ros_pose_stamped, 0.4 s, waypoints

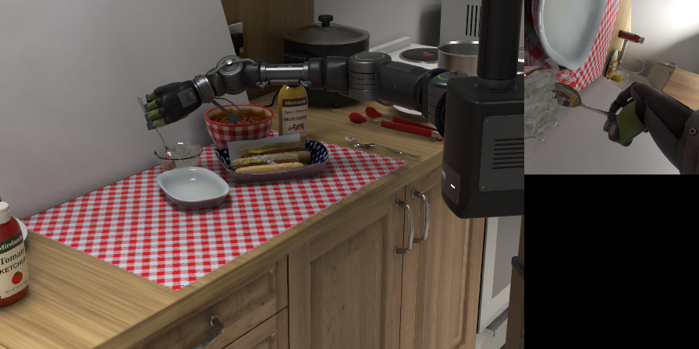R 652 -468 124, 79 -40 -47, 48 87 6, 0, tips 19 40 97, 23 54 95, 7 50 61, -12 48 55, -26 46 51. Camera 566 1370 712, -8 -93 -36, -100 10 -2
pose: {position: {x: 0.6522, y: -0.4680, z: 0.1240}, orientation: {x: 0.229, y: 0.827, z: -0.101, w: 0.503}}
gripper: {position: 0.0000}
thumb: {thumb_x: 0.0186, thumb_y: 0.0402, thumb_z: 0.0967}
index: {index_x: 0.0229, index_y: 0.0542, index_z: 0.0950}
middle: {middle_x: 0.0065, middle_y: 0.0502, middle_z: 0.0614}
ring: {ring_x: -0.0121, ring_y: 0.0481, ring_z: 0.0549}
little: {little_x: -0.0257, little_y: 0.0457, little_z: 0.0511}

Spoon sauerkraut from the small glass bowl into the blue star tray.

pose: {position: {x: 0.6603, y: -0.4748, z: 0.1495}, orientation: {x: 0.257, y: 0.830, z: -0.120, w: 0.479}}
thumb: {thumb_x: 0.0259, thumb_y: 0.0572, thumb_z: 0.0866}
index: {index_x: 0.0268, index_y: 0.0385, index_z: 0.0782}
middle: {middle_x: 0.0065, middle_y: 0.0504, middle_z: 0.0618}
ring: {ring_x: -0.0122, ring_y: 0.0483, ring_z: 0.0555}
little: {little_x: -0.0254, little_y: 0.0458, little_z: 0.0512}
